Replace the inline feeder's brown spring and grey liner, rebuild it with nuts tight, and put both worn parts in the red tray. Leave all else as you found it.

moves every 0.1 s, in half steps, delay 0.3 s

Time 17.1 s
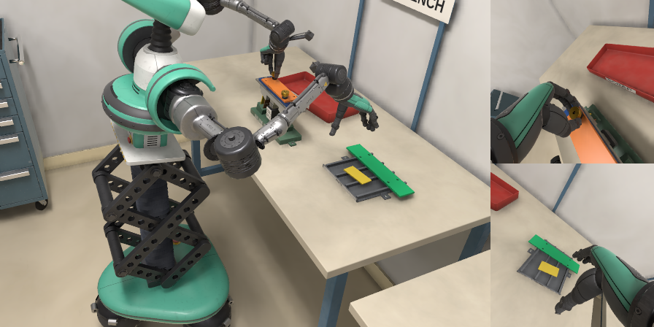C536 R581669534500600500591500541096t515488623i521606624m504606625r487607622l472604602e500647468 L532676642500600500514500401020t516472624i525437626m506437625r490457556l478458551e470614667

L500500500500608500500t500504500i499493500m500493500r500500503
L500500500500608500500t500502500i499495500m499494500r500501504l500501504e429534573
L498498501498608501500m499498500r500503504l501503505
L499498503498608501500i499500500m499500500r500502506l501502506
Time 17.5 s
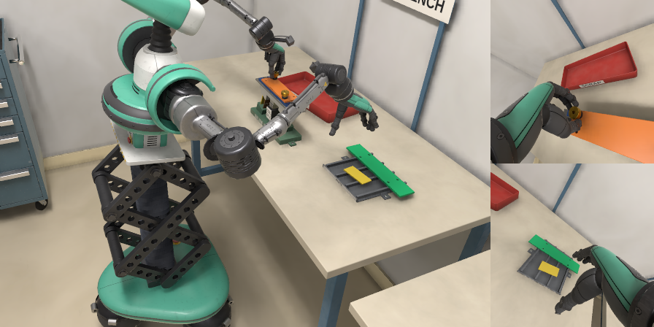C536 R581669534500600500591500541096t515488623i521606624m504606625r487607622l472604602e500648468 L532676642499600500442500419027t515476624i525434626m508434625r490457556l478458551e457611679

L500500504498608501500l500500503e449550546
L501500504498604501500l500499503
L501500502498600501500r500500502l500500502
L503500501498600501500e509564518
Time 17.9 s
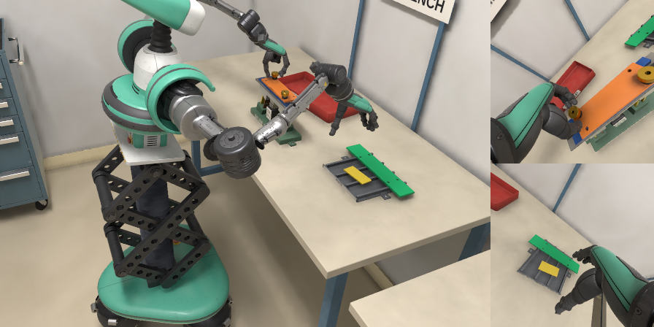C536 R581669534500600500591500540096t515488623i521606624m504606625r487607622l472604602e500648468 L532676641499600501402499482034t515478624i524429626m507429625r490460562l479461556e444619693

L503500501498602501500
L501500502498604501500
L500498500498608501500
L500500500498610501500e573522467
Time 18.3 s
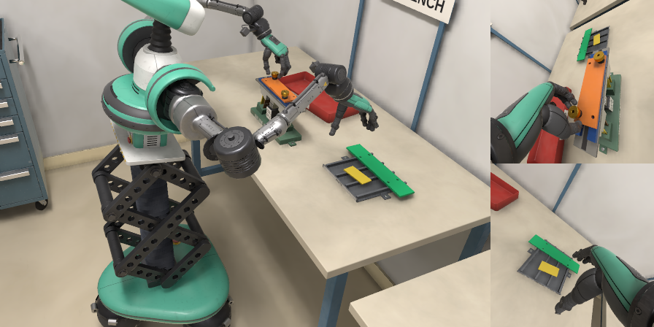C536 R581669534500600500591500540096t515488623i521606624m504606625r487607622l472604602e500648468 L532676642500600502415499552034t515478624i524429626m506429625r490460565l478461559e440630698

L499500498498610501500
L499498498500610500500
L499502498501608502500e587504434
L502500499501592502500e570488436
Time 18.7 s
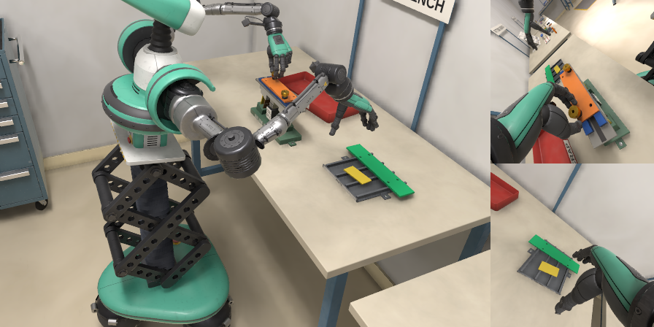C536 R581669534500600500591500540096t515488623i521606624m504606625r487607622l472604602e500647468 L532676642501600501474499596034t515478624i524429626m506429625r490460566l478461559e452638695

L502500499503568501500
L500496500502540499500
L496500501502518499500
hold
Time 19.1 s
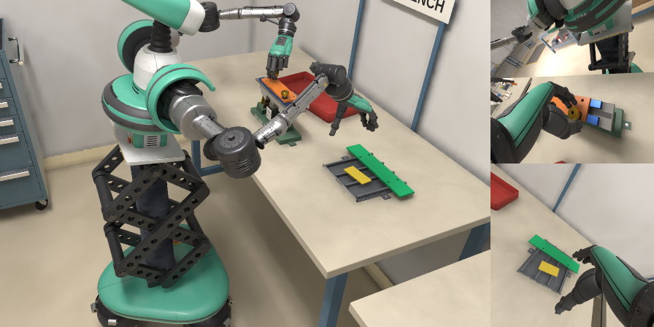C536 R581670534500600500591500540096t515488623i521606624m504606625r487607622l472604602e500648468 L532677642501600499545501589034t515478624i524429626m506429625r490460566l478461559e468639683

hold
hold
hold
L501498497t500496500i500505500m500504500
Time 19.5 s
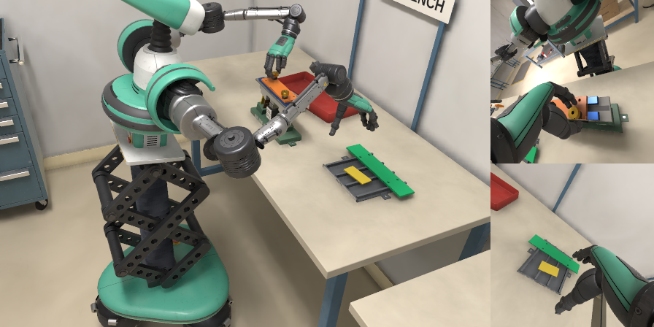C536 R581669534500600500591500540096t515488623i521606624m504606625r487607622l472604602e500647468 L532676642501600500561500579034t515478624i524429626m506429625r490460566l478461559e471638679

L501498497501498502500t500495500i500506500m500505500
L501500497501496502500i500506500m500505500
L500500500501496502500t500496500i500506500m500505500
L500500500500492500500t500496500i500504500m500505500
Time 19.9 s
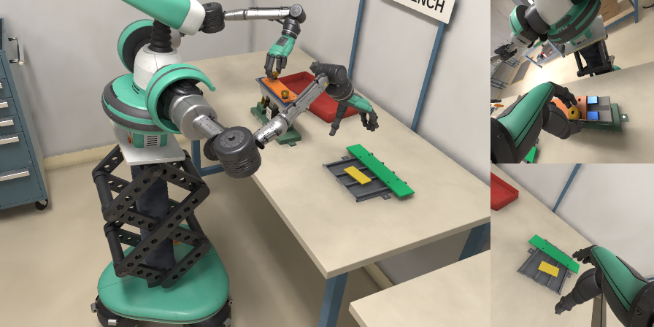C536 R581669534500600500591500540096t515488623i521606624m504606625r487607622l472604602e500647468 L532676642501600500561500579032t515477624i524430626m506430625r490460566l478461559e472638679

L500500500500486500500t500501500i500501499m500505500
L500500500500476500500t500497499i499504499m500501499
L500500500500462500500t501491498i499506498m500503498r500500498l501500498
L501500502500436500500t502489497r500500497e453496545
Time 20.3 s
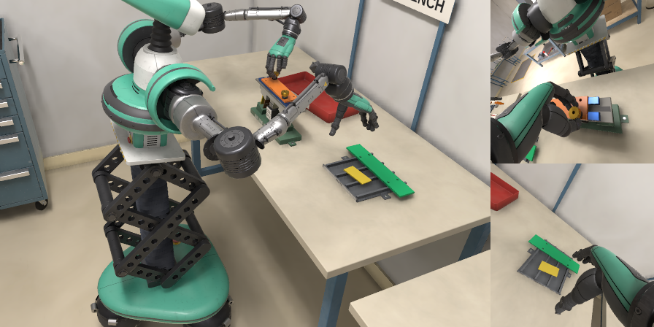C536 R581669534500600500591500540096t515488623i521606624m504606625r487607622l472604602e500647468 L533676642500600500558500582022t515473625i524436626m506436626r490460566l478461559e472638679

L499500503500412500500t502490498l501499497
L498500501499398498500r500500497e418490562
L498500501499394498500t502490497i499507498m500504498r500500497l501499498
L498500501499394498500t503488497m499505498l500500498e420476542
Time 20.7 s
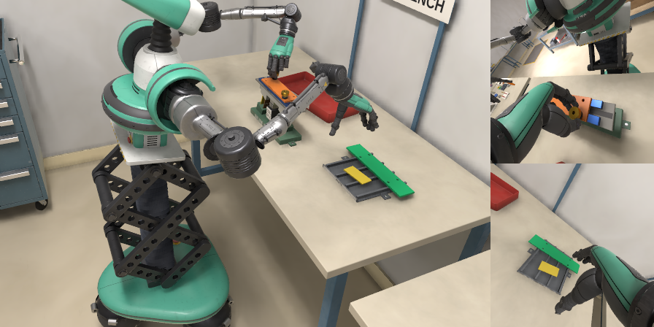C536 R581669534500600500591500540096t515488623i521606624m504606625r487607622l472604602e500647468 L533676642499600501533500594021t514472624i524437626m506436625r490460564l479461558e466638685

L500500500499396498500i498508498r500500497l500500498
L500500500499396498500l500500498
L500500500499398498500r500499497l500499498
L499500498500400500500e471450496
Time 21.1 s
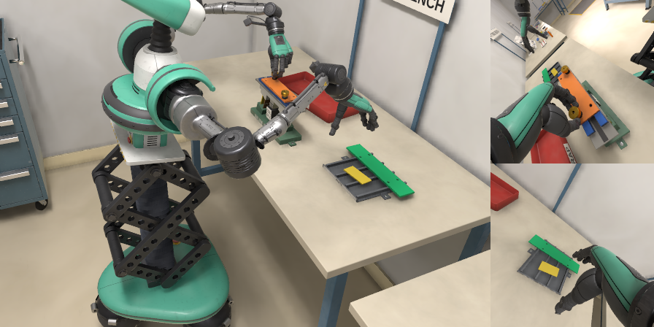C536 R581669534500600500591500540096t515488623i521606624m504606625r487607622l472604602e500648468 L533676642499600501461499592020t514472624i525437625m506436625r490460561l479460555e450635695

L499500498500400500500
L499500498500398500500r499499499l500499498
L499500498499394498500e529446464
L499500498500394500500
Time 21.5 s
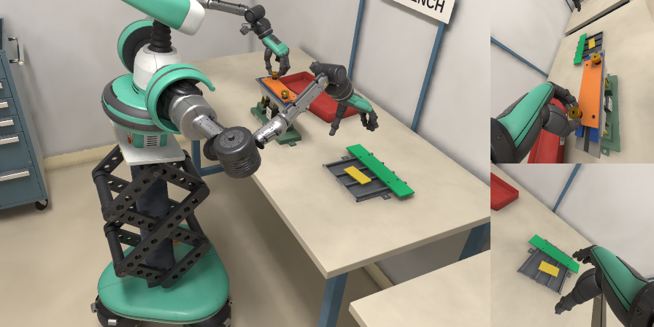C536 R581669534500600500591500540096t515488623i521606624m504606625r487607622l472604602e500647468 L533676642500600500410500544020t515472624i524437626m506437625r490459558l479459553e440628697

L499498496500394500500r500499499
L500500496502394499500e572454429
L500500496503394501500
L499498496501394502500e573472420
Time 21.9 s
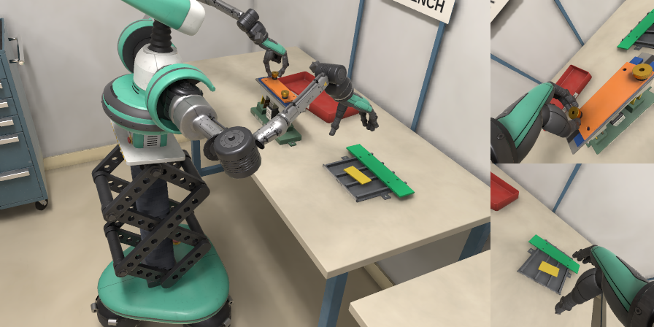C536 R581669534500600500591500540096t515488623i521606624m504606625r487607622l472604602e500648468 L532676641500600499404500473020t514472624i524437626m506437625r490458557l478458551e444617691

L499500496501394502500
L499498496501394502500
L499500496501394502500e557496424
L500500496499412503500e541492432
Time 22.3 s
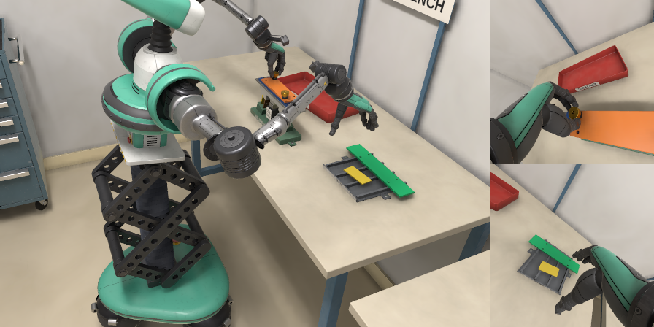C536 R581669534500600500591500540096t515488623i521606624m504606625r487607622l472604602e500647468 L532676641501600499448500415020t514471624i524437626m506437625r490458556l478458551e458610677

L500498494499434503500
L499498496499462503500
hold
hold
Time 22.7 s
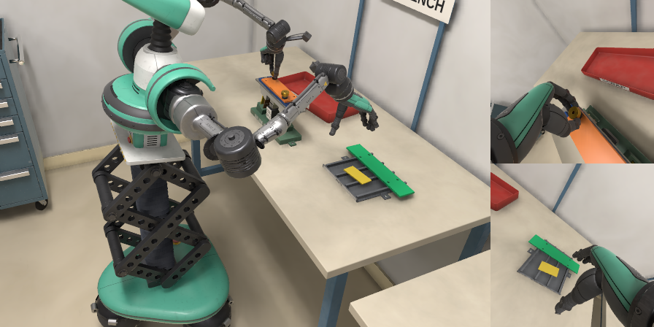C536 R581669534500600500591500540096t515488623i521606624m504606625r487607622l472604602e500647468 L533676642501600500516500401020t514471624i524437626m506436625r490458556l478458551e469608663

hold
L499500496500500500500
Lt502490498i499508498m500504499r500499500
L499498496498506501500t501496499i500503499m500502499
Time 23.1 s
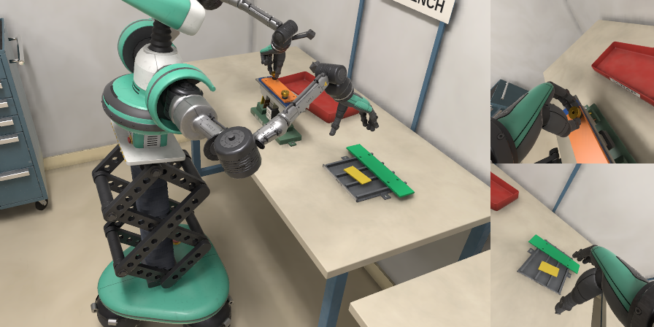C536 R581669534500600500591500540096t515488623i521606624m504606625r487607622l472604602e500648468 L533676641500600500532500405020t514471624i524436626m506436625r490458556l478458551e471609661

L499498496498516501500t500501500i500499500m500499500r500501500
L499500498498546501500r500501500
L499500498500582500500t499502500i499499500m500499500e461480538
L499498498500604500500t500503500i499499500m500498500
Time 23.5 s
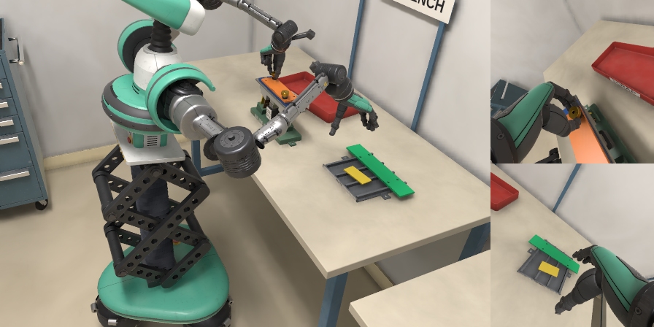C536 R581669534500600500591500540096t515488623i521606624m504606625r487607622l472604602e500647468 L532676641500600500531500405020t515471624i524436626m506436625r490457556l478458551e471609661

L498498501500608500500t500505500i500496500m500496500
L500500500500608500500i500495499m500495500r500502503l500501501e433506574
L500500500500608500500m501496500r500501506l500502505
L500500500500608500500i500499499m501498500r500501505l500501504e430528575
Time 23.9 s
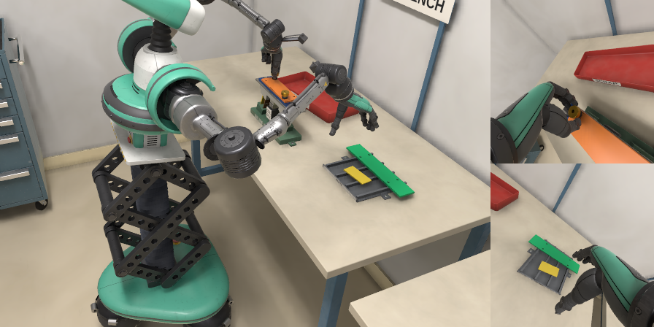C536 R581669534500600500591500541096t515488623i521606624m504606625r487607622l472604602e500647468 L532676641500600500481500402025t515473624i524433626m505433625r490458556l478458551e464606668

L499498503500608500500m501500500l501501506
L499500503500608500500i500501500r500500502
L499502503500608500500r500500502l501501504e450558555
L501502504498604501500r500500502l500500502
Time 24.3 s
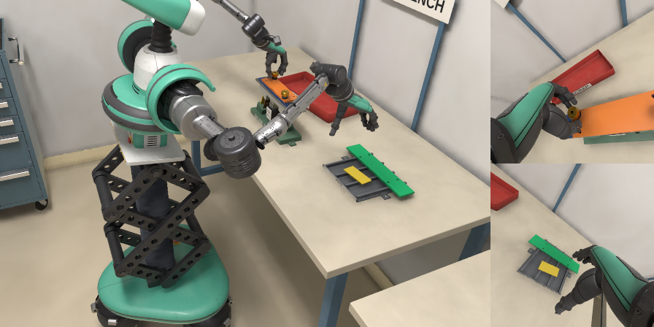C536 R581669534500600500591500540096t515488623i521606624m504606625r487607622l472604602e500648468 L533676641500600500418499443034t515477624i524428625m506428625r490460561l478460554e450610683

L501500504498598501500r500500502
R500498500 L503498501498596501500r500500502e508568523
L501500502498600501500r500500502e531580514
L501502502499604503500
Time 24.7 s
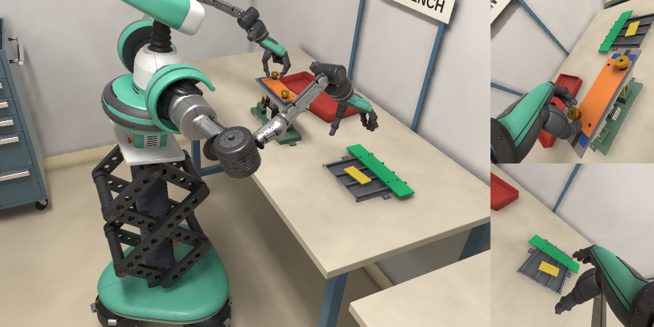C536 R581669534500600500591500540096t515488623i521606624m504606625r487607622l472604602e500648468 L532676641500600501401500516033t515477624i524429625m507429625r490460564l479461559e440621695

L501502502499606503500
L502496499498610501500e570526470
L499500498498610501500
L499498498500610500500
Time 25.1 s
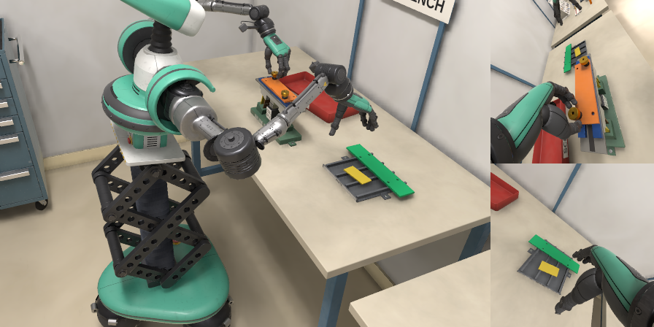C536 R581669534500600500591500540096t515488623i521606624m504606625r487607622l472604602e500648468 L532676641500600501435499576033t515477624i524429625m507429625r490460566l478461559e444635698

L499502498500610500500e587500434
L501500497501600502500
L500500500503576501500e556486443
L498502501503548501500
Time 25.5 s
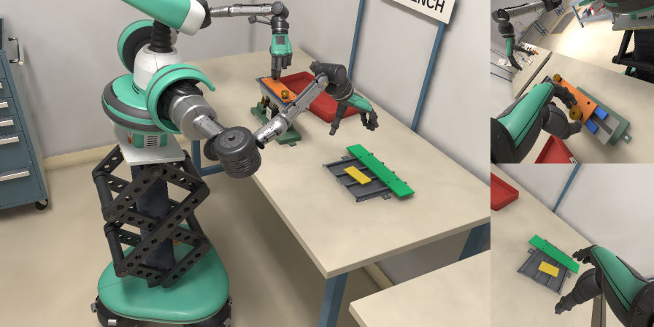C536 R581669534500600500591500540096t515488623i521606624m504606625r487607622l472604602e500648468 L532676641500600500506500600033t515477624i524429625m507429625r490460566l478461559e460640690

L498498501502522499500
hold
hold
hold
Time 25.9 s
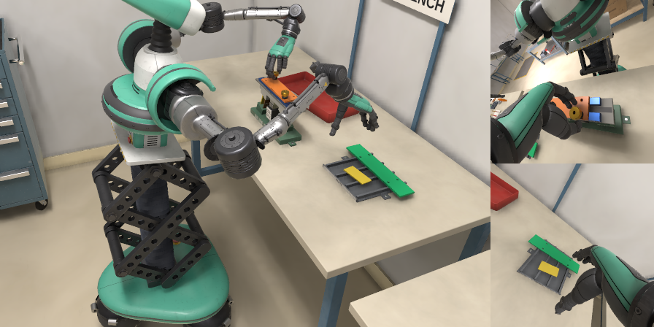C536 R581669534500600500591500540096t515488623i521606624m504606625r487607622l472604602e500647468 L533676641500600500558500581033t515477624i524429625m507429625r490460566l478461559e471638679

L500500500t500496500i500505500m500505500
L501500502
L500500504501498502500i500505500m500505500
L499500503501496502500t500497500i500505500m500505500
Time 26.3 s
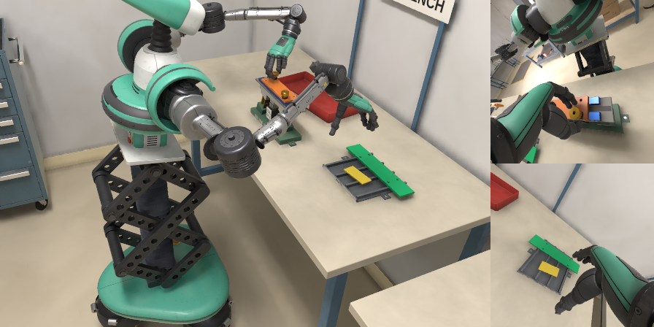C536 R581669534500600500591500540096t515488623i521606624m504606625r487607622l472604602e500647468 L533676641500600500560500580033t515477624i524429625m507429625r490460566l478461559e472638679

L498500501501492502500t500497500i500505500m500505500
L500500500500486500500t500501500i500501500m500505500
L501500502500476500500t501496499i499501499m500501499
L501500502500462500500t502491498i499503499m499503498r500500497l500500498
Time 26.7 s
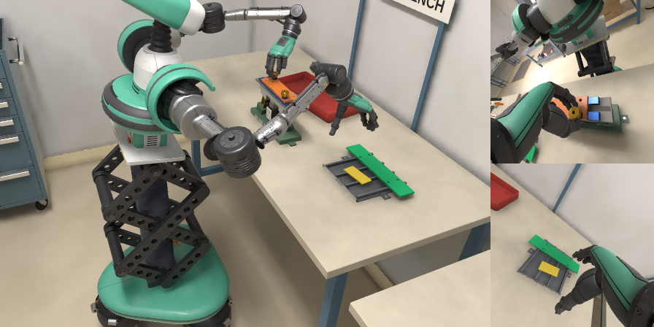C536 R581669534500600500591500540096t515488623i521606624m504606625r487607622l472604602e500647468 L533676642500600500559500581023t515473624i524435626m507435626r490460566l478461559e472638679

L499500503500436500500t502487497i499506498m499505497l501500497e453496545
L498500501500412500500r500500497
L498498501499398498500i499507498m500506498r500500497l501499498
L498500501499394498500r500500497l501500498e416490556
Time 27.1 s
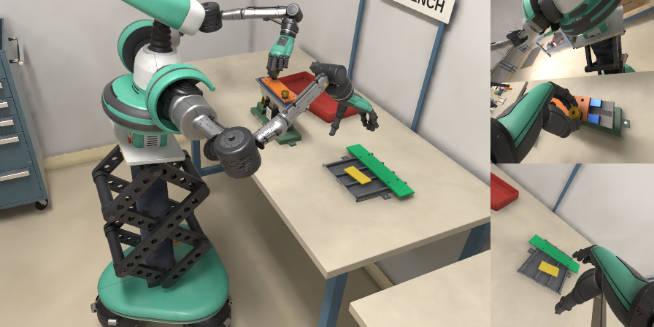C536 R581669534500600500591500540096t515488623i521606624m504606625r487607622l472604602e500647468 L533676642499600501540500592021t515472624i524436625m506436625r490460565l478461558e469639682

L498500501499394498500r500500497l500500498
L498500501500394500500r500500497l500500498e424472532
L498498501500396500500
L498500501499398498500t502489497r500499497l500499498
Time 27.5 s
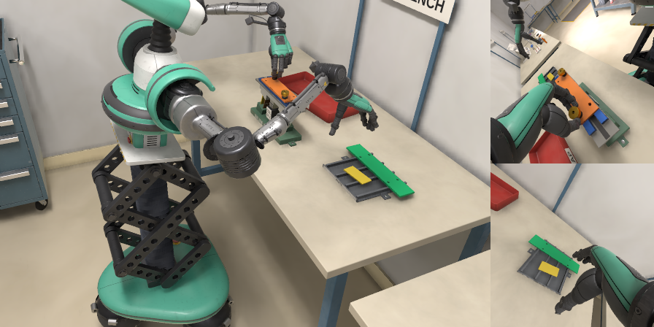C536 R581669534500600500591500540096t515488623i521606624m504606625r487607622l472604602e500648468 L533676642499600501470499595020t514472624i524436625m506437625r490460561l479460555e454637693

L498502501499400498500e469452497
L500500500500400500500
L500500500502398499500r499499499l500499498
L500500500502396499500
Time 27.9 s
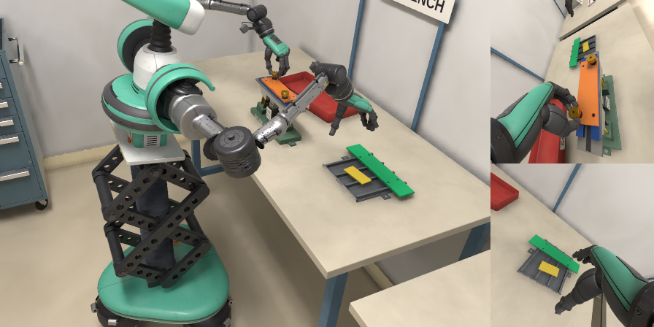C536 R581669534500600500591500540096t515488623i521606624m504606625r487607622l472604602e500647468 L532676642499600499414500551020t514471624i524436625m506436625r490459558l479459553e441631698

L497498499502394499500e545448456
L499498498502394499500r500498499
L500498500502394499500e567452433
L500498500503394501500
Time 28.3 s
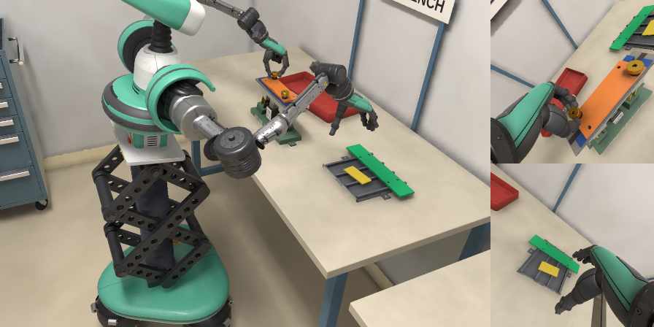C536 R581669534500600500591500540096t515488623i521606624m504606625r487607622l472604602e500648468 L532676642500600498402499482020t514471624i524436625m506437625r490458557l478458551e442620694

L500498500503394501500e572472423
L499498498503394501500
L499498498503394501500
L499500498501396502500e555492424
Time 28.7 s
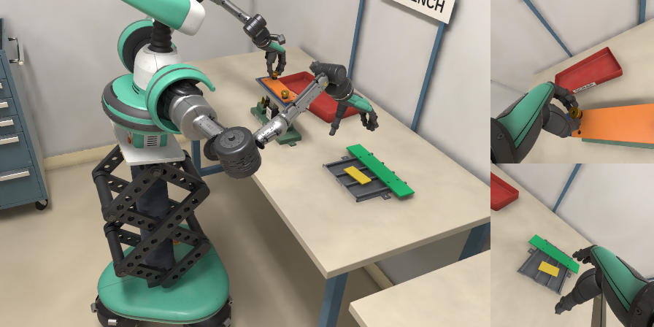C536 R581669534500600500591500540096t515488623i521606624m504606625r487607622l472604602e500648468 L532676642501600498440499420020t514472624i524436625m506437625r490457556l478458551e454611682

L499498498501414502500e539488432
L499498498503436501500
L499498498501464502500t503489498
L500498500500486500500
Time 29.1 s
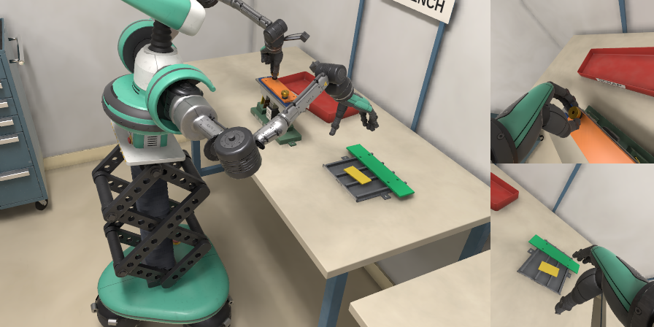C536 R581669534500600500591500540096t515488623i521606624m504606625r487607622l472604602e500648468 L532676642501600499510499400020t514472624i524437625m506437625r490457556l478458551e467610668

hold
L497498499500500500500
Lt503490498i499506499m500505498
L500498500501506502500t501496499i500503499m500502499
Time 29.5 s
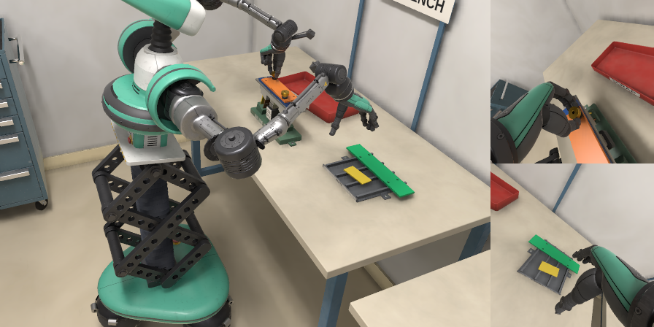C536 R581669534500600500591500541096t515488623i521606624m504606625r487607622l472604602e500648468 L532676642501600500532500405020t514472624i524436625m506437625r490457556l478458551e471610662

L500498500501516502500t499501500i500500499m500499500
L499498498501546502500t499501500i500499500m500499500
L500498500500582500500t499502500i500498500m500498500e459480539
L498498501500604500500t499502500i500498500m500498500
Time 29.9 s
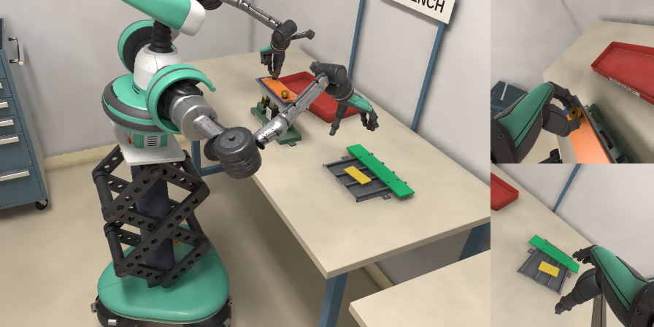C536 R581669534500600500591500540096t515488623i521606624m504606625r487607622l472604602e500648468 L532676642500600500529500404021t515472624i524436625m506436625r490457556l478458551e471610662

L498498501500608500500t500505500i500496500m500495500e437490566
L498500501500608500500t500503500m500495500r500501502l500501501
L498500501500608500500t501502500r500502506l500502505e430516575
L498500501500608500500r500502504l500501504
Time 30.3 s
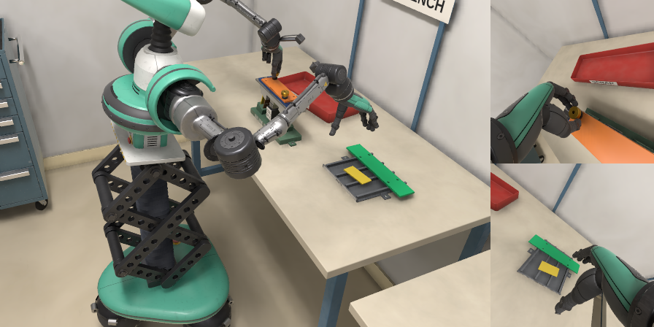C536 R581669534500600500591500540096t515488623i521606624m504606625r487607622l472604602e500648468 L532676641500600500471500404026t514474624i524433625m506433625r490457556l478458551e464607669

L501500502500608500500r500502506l501501506
L501500502498608501500i499499500r500501505e437552566
L501500502498608501500l501501504
L501500502498604501500r500500502l500500502
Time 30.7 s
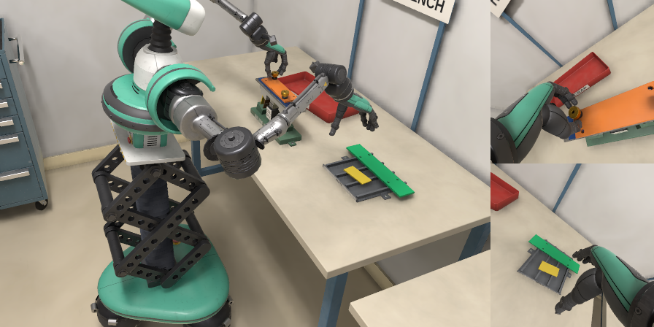C536 R581669534500600500591500540096t515488623i521606624m504606625r487607622l472604602e500648468 L532676641500600501413500452032t515477624i524430625m506429626r490459560l478460555e450610684

L501502502498598501500r500500501l500500501
L503500501498596501500r500500501e508570523
L503500501498600501500e527576516
L501502502498604501500
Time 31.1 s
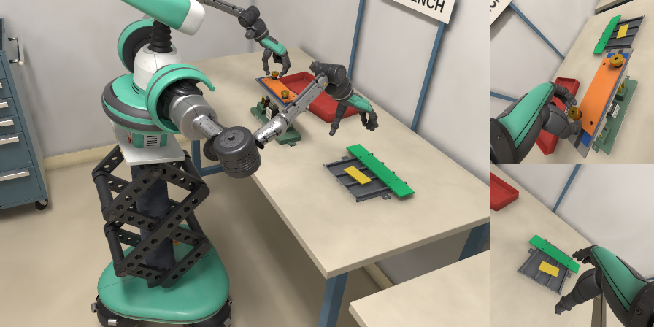C536 R581669534500600500591500540096t515488623i521606624m504606625r487607622l472604602e500647468 L532676641500600501403500525033t515477624i523429625m506429626r490460565l479461559e440621695

L500500500498608501500
L500500500498610501500
L500500500500610500500e582516457
L499500498500610500500
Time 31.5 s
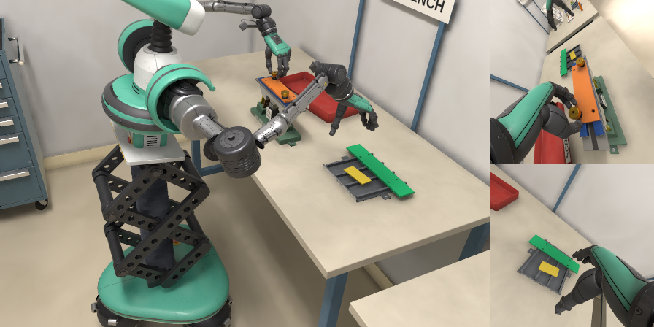C536 R581669534500600500591500540096t515488623i521606624m504606625r487607622l472604602e500647468 L532676642500600501442500582033t515477624i523429625m506429626r490460566l479461559e444635698

L499500498501610502500e587500434
L499500498501598502500e576494434
L502500499503576501500
L500498500502548499500
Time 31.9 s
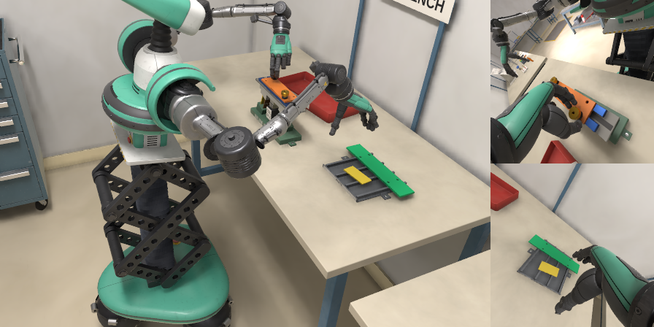C536 R581669534500600500591500540096t515488623i521606624m504606625r487607622l472604602e500647468 L532676642501600499517501599033t515477624i523429625m506429626r490460566l479461559e459639690

L498500501502522499500
hold
hold
L500500500501500502500
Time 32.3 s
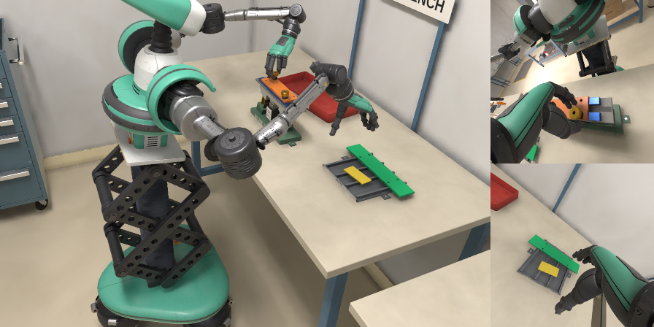C536 R581669534500600500591500540096t515488623i521606624m504606625r487607622l472604602e500648468 L532676641500600499560501580033t515477624i523429625m506429626r490460566l479461559e471639679

hold
hold
Lt500495500i500505500m500505500
L501498502
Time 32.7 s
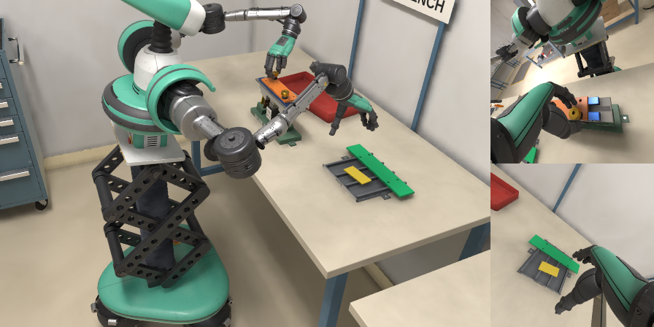C536 R581669534500600500591500540096t515488623i521606624m504606625r487607622l472604602e500648468 L532676641500600499561501579033t515477624i523429625m506429626r490460566l479461559e472639679

L501498502502498499500i500505500m500506500
L500500500502496499500t500501500i500505500m500506500
L500500500500492500500i500505500m500506500
L500500500500486500500t500499500i500501500m500501500
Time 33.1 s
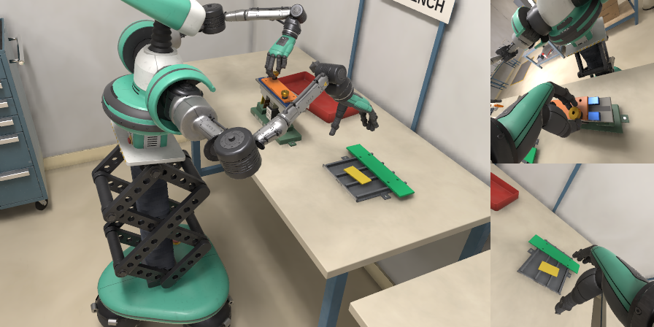C536 R581669534500600500591500540096t515488623i521606624m504606625r487607622l472604602e500648468 L532676642500600500561501579025t515473624i523433626m506433626r490460566l479461559e472639678

L501500502500476500500t501493499i500502499m500502498r500500499e483496517
L501500502500462500500t501488497i499504498m500504497r500500497l501500497
L501498502500436500500t501487497i499506498m500506497
L498498501499410498500i499507498r500500497e430492560
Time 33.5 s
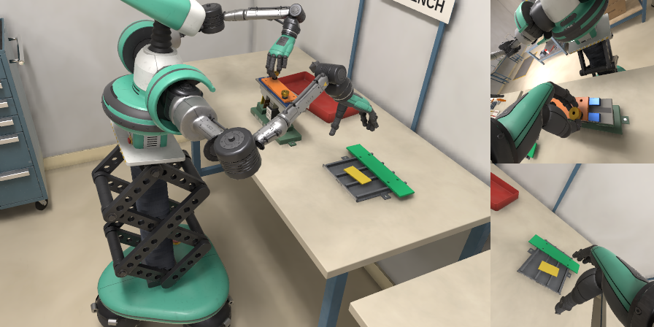C536 R581669534500600500591500540096t515488623i521606624m504606625r487607622l472604602e500648468 L532676641500600500554500584023t515474625i524436626m506436626r490460566l479461559e471639679

L498498501499398498500m499507498r500500497l501500498
L498498501499396498500i499507498l500500498
L498500501500394500500t502489497r500500497l500500498e420484544
Re503504501 L500498500500394500500t503488497r500500497l500500498
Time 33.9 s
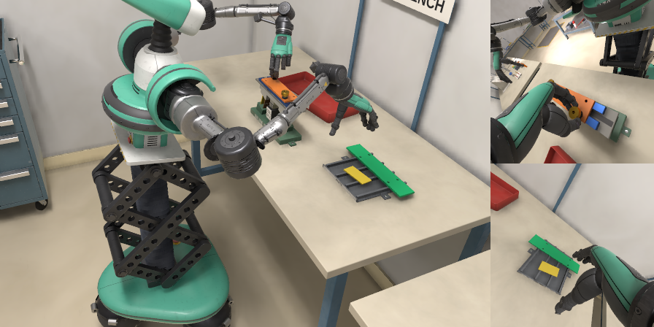C536 R581669534500600500591500541096t515488623i521606624m504606625r487607622l472604602e500648468 L533676642500600501507499600020t514471624i524436625m507436625r490460563l479461556e462638688

L500500500499396498500
L498498501499400498500r500499498l500499498
L498500501499400498500
L500500500500400500500
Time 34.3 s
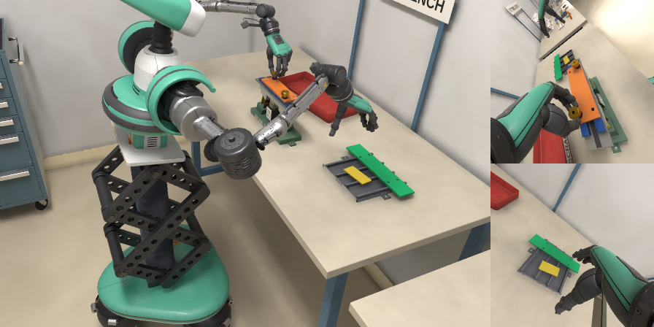C536 R581669534500600500591500540096t515488623i521606624m504606625r487607622l472604602e500648468 L533676642499600501438499578020t515472624i524437625m506437625r490460559l479461554e446634697

L500498500500398500500r499499499l500499499
L499498498500396500500e527442464
L499498498502394499500
L499498498502392499500t502488497r500499499l500499499
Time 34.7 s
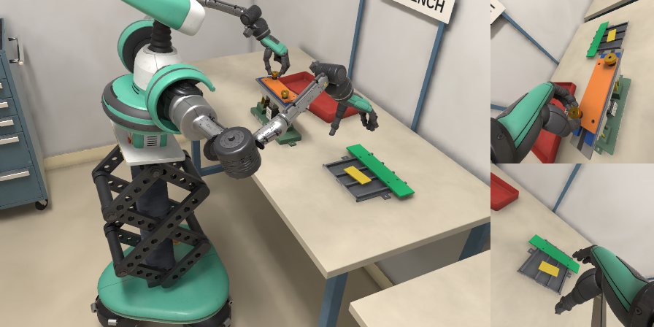C536 R581669534500600500591500540096t515488623i521606624m504606625r487607622l472604602e500648468 L532676642500600499402500519020t515472624i524436625m506437625r490459558l479460552e440626697

L500498500503392501500e569456434
L500498500503394501500
L500498500503394501500e572472423
L499498498501394502500
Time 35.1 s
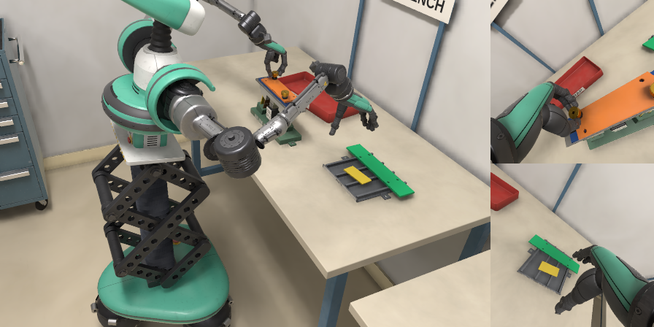C536 R581669534500600500591500540096t515488623i521606624m504606625r487607622l472604602e500648468 L532676642500600499415500447020t514472624i524436625m506437625r490458557l478458551e447615689

L499498498501394502500e565496427
L499498498501396502500e555492424
L499498498501412502500e542492434
L499496498501434502500
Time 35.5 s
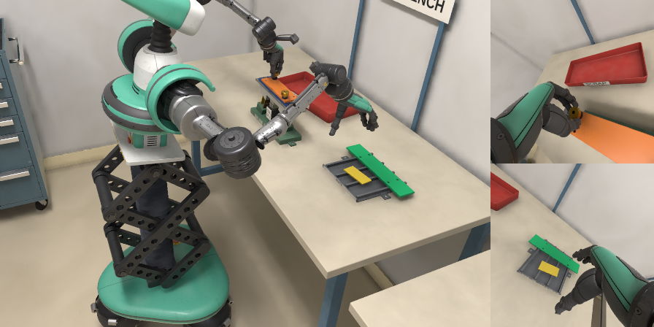C536 R581669534500600500591500540096t515488623i521606624m504606625r487607622l472604602e500648468 L532676642501600499473499404020t514472624i524437625m506437625r490458556l478458551e461610675

L499498498501462502500
L499498498501484502500
hold
hold
